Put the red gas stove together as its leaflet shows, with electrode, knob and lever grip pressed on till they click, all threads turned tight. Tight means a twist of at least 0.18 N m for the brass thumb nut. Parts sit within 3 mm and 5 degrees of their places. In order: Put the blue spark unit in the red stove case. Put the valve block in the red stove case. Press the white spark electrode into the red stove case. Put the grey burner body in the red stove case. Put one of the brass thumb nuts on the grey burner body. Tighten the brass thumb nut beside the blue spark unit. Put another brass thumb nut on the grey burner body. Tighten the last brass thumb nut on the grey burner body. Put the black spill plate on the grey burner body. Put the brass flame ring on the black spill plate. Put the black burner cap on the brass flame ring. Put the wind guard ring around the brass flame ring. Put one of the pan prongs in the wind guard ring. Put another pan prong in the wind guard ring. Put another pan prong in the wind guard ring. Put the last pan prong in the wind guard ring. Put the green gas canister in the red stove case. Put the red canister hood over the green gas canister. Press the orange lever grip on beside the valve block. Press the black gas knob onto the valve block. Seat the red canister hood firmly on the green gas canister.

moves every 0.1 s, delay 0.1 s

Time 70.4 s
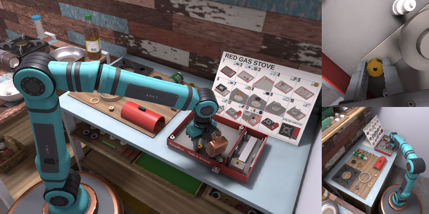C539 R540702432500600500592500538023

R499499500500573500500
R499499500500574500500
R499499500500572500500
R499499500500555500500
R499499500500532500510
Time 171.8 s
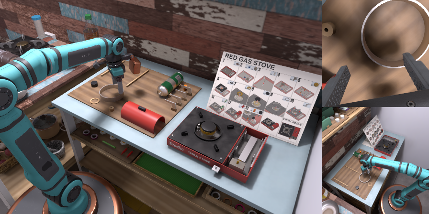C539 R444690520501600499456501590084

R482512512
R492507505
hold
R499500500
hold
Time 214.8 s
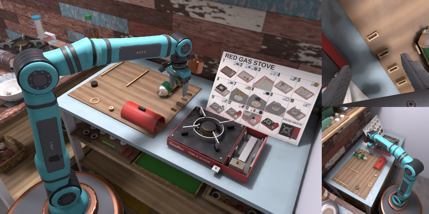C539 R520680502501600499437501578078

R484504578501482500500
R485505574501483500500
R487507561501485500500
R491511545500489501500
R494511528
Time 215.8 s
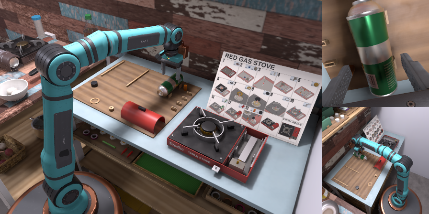C539 R513685539500600500417500556078

hold
R500507500
R500515500
R500523500
R499526499
R499526499
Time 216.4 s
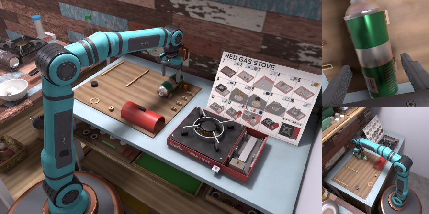C539 R513689539500600500417500556078

R499524499
R500516500
hold
R499502499
hold
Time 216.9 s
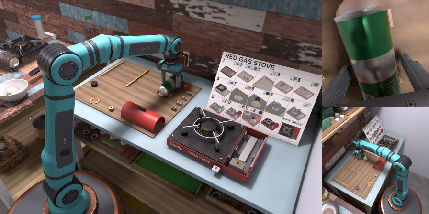C539 R513698539500600500417500556078

R499499499
hold
R499499500500500500480
hold
hold
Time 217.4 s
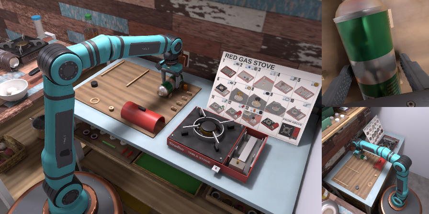C539 R513698539500600500417500556064

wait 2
R500499499500500500493
R500497499500500500504
R500488499
R499476499
R499459495
R499445487
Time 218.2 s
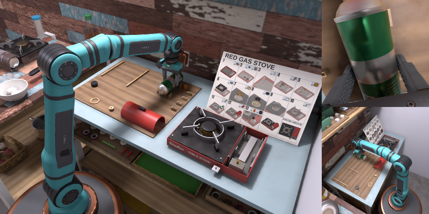C539 R513695539500600500417500556063

R501443468
R504449448
R508464431
R512477422
R520486419
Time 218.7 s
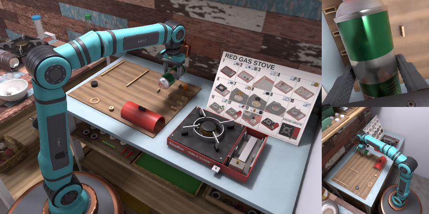C539 R515676523500600500417500556063

R528490419
R535492420
R541492422
R545492424
R548491426
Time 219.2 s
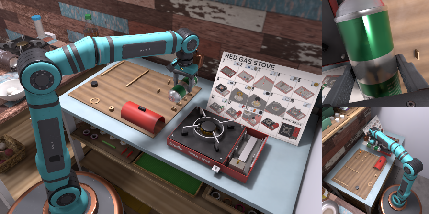C539 R527673491500600501417499556063

R550492428
R552492430
R554492431
R555492432
R558493434
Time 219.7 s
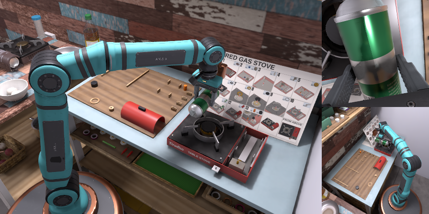C539 R546670466500600501417499556063

R560492437499499499500
R564493441
R566495446
R564503454
R557513463
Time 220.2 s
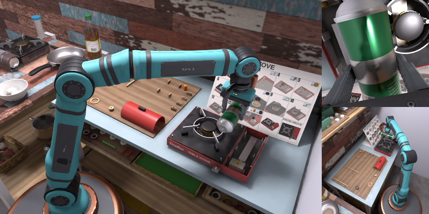C539 R573667440500600500417500556063

R543521474
R530527483
R518530489
R511531493
R506531496
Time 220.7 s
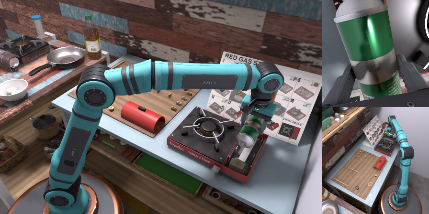C539 R588677431500600500417500556063

R503528498
R500518499
R499509500
hold
hold
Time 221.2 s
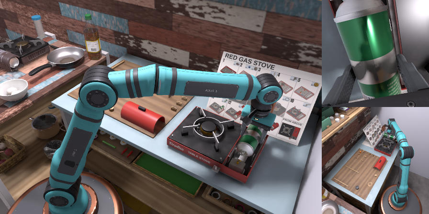C539 R590686430500600500417500556063

hold
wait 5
R498502501
R498507501
R498512501
R499514500
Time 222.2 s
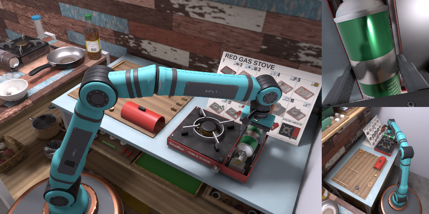C539 R589688431500600500417501556063

R499515500501500500500
R499513500
R498509500
hold
hold
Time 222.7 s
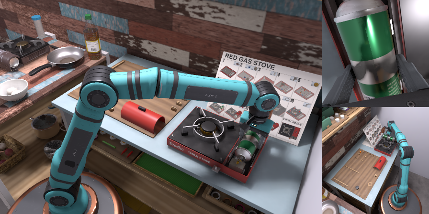C539 R589694431500600501417500556063

hold
R499497500
hold
R499498500500500500510
R499498500500500500507
hold
R499498500
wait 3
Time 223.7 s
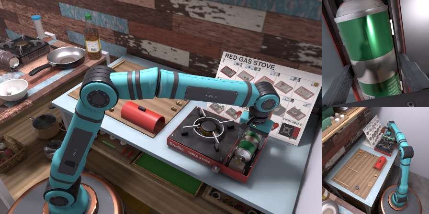C539 R590695431500600501417500556070

hold
R499497500
R499489500
R498478500
R498466500
R495458501500501500500
R484454506500507500500
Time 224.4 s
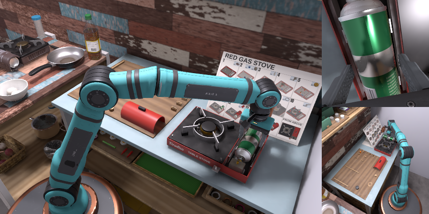C539 R589690431500600501417500556070

R467455513500513500500
R448466522500521500500
R433482528500527500500
R425494531500531500500
R422500533500532500460
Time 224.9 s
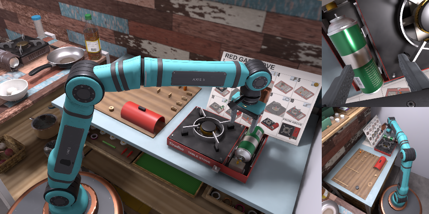C539 R576675436500600501429500571070

R420501533500532500460
R420502534500532500460
R420502534500533500479
R420503534500533500500
R420503534501533500500
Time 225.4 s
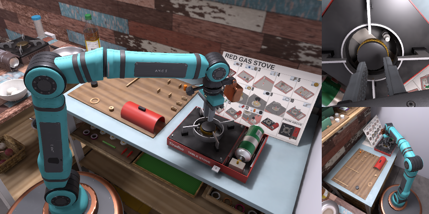C539 R545676449501600500467500594026

R420502533501533501500
R420502533501533501500
R420502533500533501500
R420502534500533500500
R420502533500532500500
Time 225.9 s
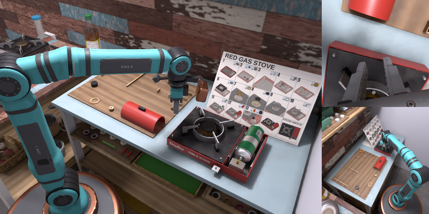C539 R514677463501600500512500599026

R424503532501531500500
R430504529501528501500
R445508522501522501500
R462511516500516501500
R479509509
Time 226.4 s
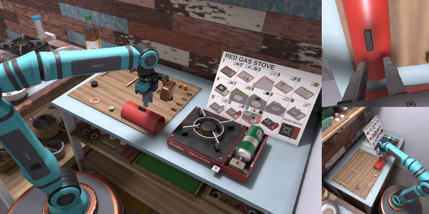C539 R485679475501600500551500586026

R490505504
hold
hold
hold
hold
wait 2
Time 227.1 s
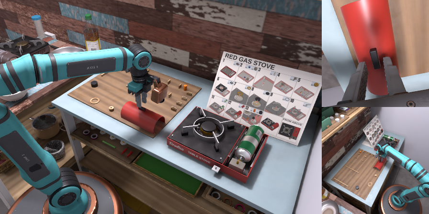C539 R479682477500600500557500582026

R500499499
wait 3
R499507499
R499514499
R499519499
R500520499
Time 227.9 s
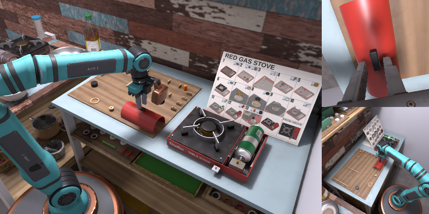C539 R480685477500600500557500582026

R499514499
hold
R499502500
hold
hold
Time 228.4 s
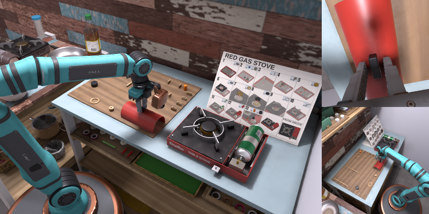C539 R480689477500600500557500582026

hold
R499499499500500500474
hold
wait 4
R500497499
R500488499
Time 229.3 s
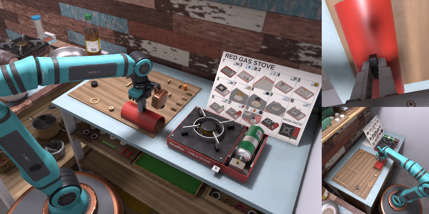C539 R480689477500600500557500582011

R501475499
R505456497501497500500
R512440494501494500500
R527434487500488500500
R541437481500483500500
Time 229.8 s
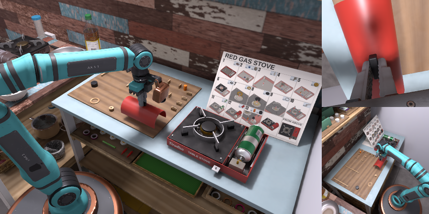C539 R481678476500600500555500584011

R557451474500477500500
R567466469500472500500
R574479466500469499500
R576487464500468499500
R578491464500467499500
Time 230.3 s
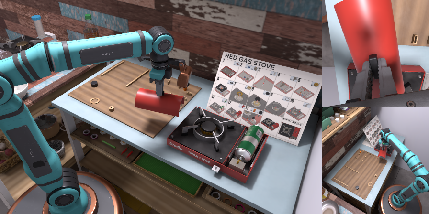C539 R503660467499600501526500596011

R578493463499467499500
R578494463499467499500
R578494463499467499500
R578494464500467499500
R578493464500467499500
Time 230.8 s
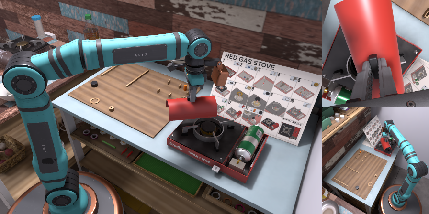C539 R534657453500600500481500598011

R578494464500467500500
R577494465500467499500
R576500465500468499500
R571506467500469499500
R559514472499474499500
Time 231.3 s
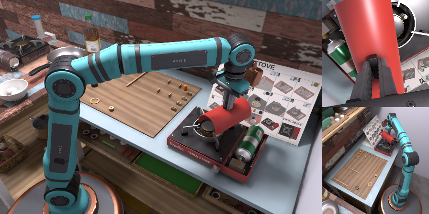C539 R566655439500600501440499580011

R545519478499480500500
R532523485499486500500
R523526489500490500500
R516529492500493499500
R511531495500495499500
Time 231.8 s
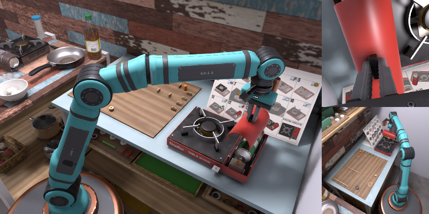C539 R585663430500600500420500560011

R506530497
R503527499500498500500
R501518499
hold
hold
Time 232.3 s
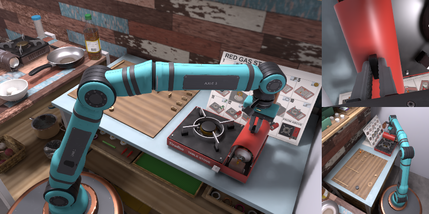C539 R589675429500600500417500556011

hold
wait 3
R497497501
hold
hold
hold
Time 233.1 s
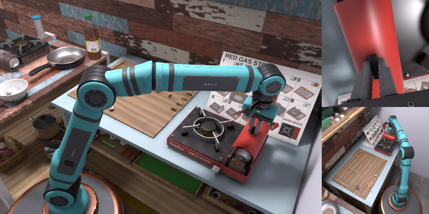C539 R588676429500600500417500556011

R499498500
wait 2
R499499500498500498500
R498501500497500496500
R497502501496500494500
R496504501496500494500
R497505501
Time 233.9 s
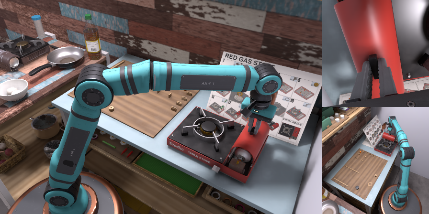C539 R588677429504600497417505556011

R498505501
R498503501
R497501501500500500500
R498501500502500502500
R500502499504500504500
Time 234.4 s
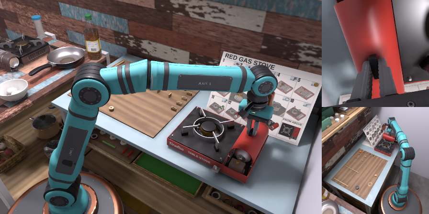C539 R588679430507600495417508556011

R502505498504500506500
R502507498504500506500
R501505499
hold
hold
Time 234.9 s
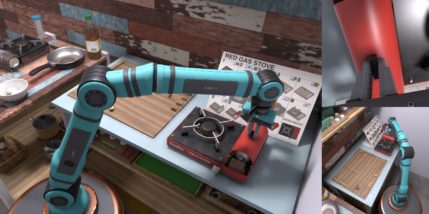C539 R589682429500600500417500556011

hold
hold
R499499500500500500510
R499499500500500500508
hold
hold
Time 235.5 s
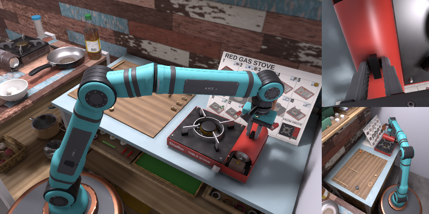C539 R589682429500600500417500556019

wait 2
R498497500
R498489500
R496479502
R486472511500503500500
R473470522500506500500
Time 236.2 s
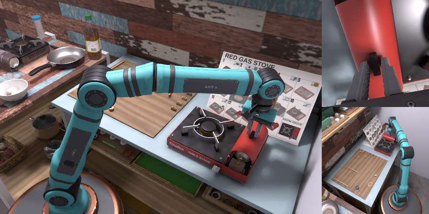C539 R588679429500600500417500556019

R456480535500509500500
R445491544500512500500
R438500550500513500500
R435504552500514500513
R433506553500514500500
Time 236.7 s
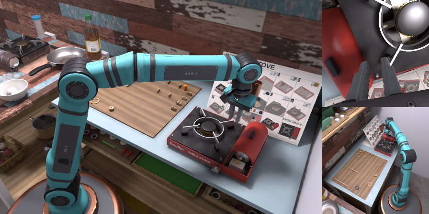C539 R570674444500600500426500567019

R433506553500514500500
R432506553501514500500
R433506552501514500500
R433506552501515500500
R434506553500515500500
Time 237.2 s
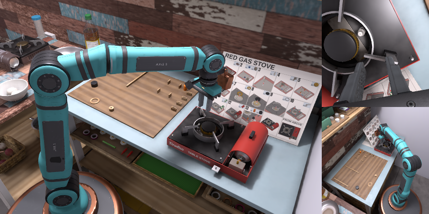C539 R544677465500600500440500580032

R437506557500515500500
R442506561500515500500
R451506567501515500500
R462507572501515500500
R479506577501514500500
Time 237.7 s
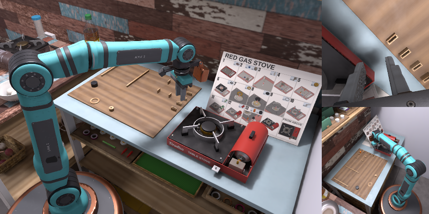C539 R521680489501600499458501591032

R497506580501513500500
R515505579501512501500
R528505576501510501500
R534508570501509500500
R534511561501507500500
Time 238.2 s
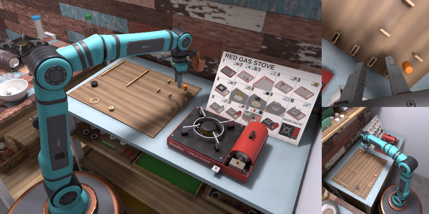C539 R523682520500600500474500597032

R527517548500505500500
R520521534500504500500
R512524521
R507524511
R503517505
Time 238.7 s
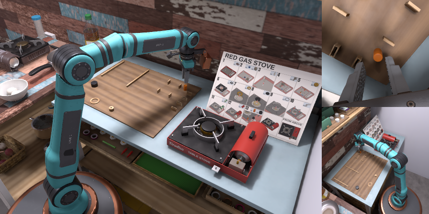C539 R532690536500600499481501598032

hold
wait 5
R499499499
hold
R500499499
hold
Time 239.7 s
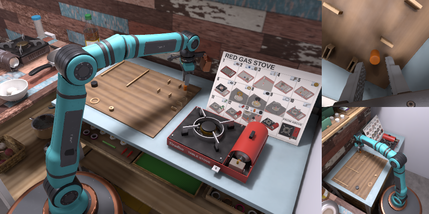C539 R532694537500600500481500598032

hold
R499499499
hold
R499500499
R499508500
R499516500
R499523500
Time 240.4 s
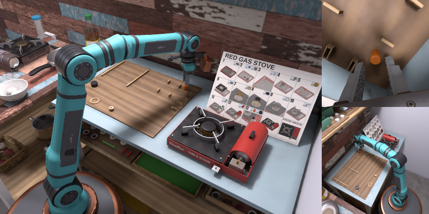C539 R533694537500600500481500598032

R499524499
R499517499
hold
R499502500
hold
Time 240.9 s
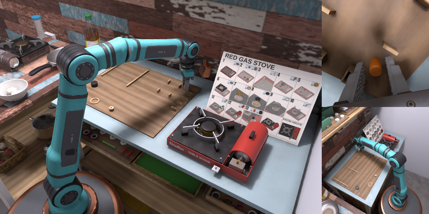C539 R533703537500600500481500598032

hold
R499499500500500500468
hold
hold
hold
hold
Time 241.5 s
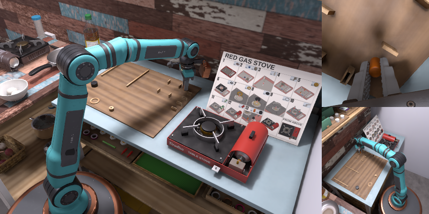C539 R533703537500600500481500598016

hold
R499493499
R499482499
R496465496500502500500
R492447491500504500500
R483439480500508500500
R471441467500514500500
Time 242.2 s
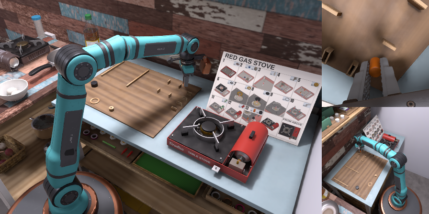C539 R532694536500600500483500598016

R460454453500520500500
R453470442500525500500
R456483433500530500500
R466492425500534500500
R481495420500538500500
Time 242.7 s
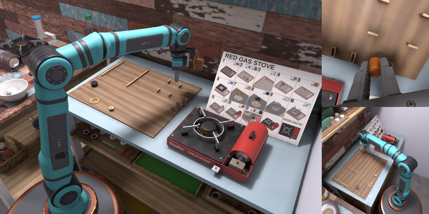C539 R520678521500600500505500600016

R496497417499541500500
R510498417499542500500
R521498417499542500500
R530498419499542500500
R536498421499541500500
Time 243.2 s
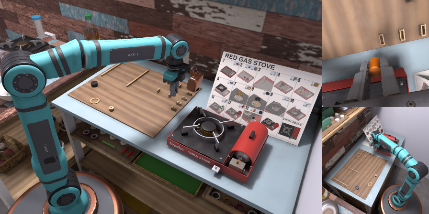C539 R516676486500600501561499580016

R540498422499541500500
R542498423499540500500
R542498423499540500500
R542497423499540500500
R540497422499541500500
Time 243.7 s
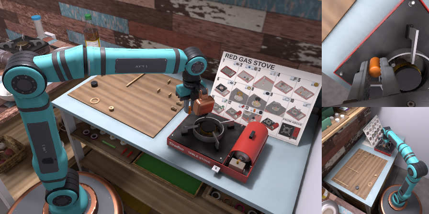C539 R532675455500600501594500535016

R538497421499541500500
R534498419499542500500
R530499418499542500500
R523504423499539500500
R517511434499533500500
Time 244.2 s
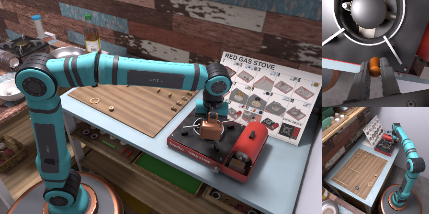C539 R547675425500600501598500479016

R512519449499525500500
R508525465499518500500
R505529477499511500500
R502529487499507500500
R500523493
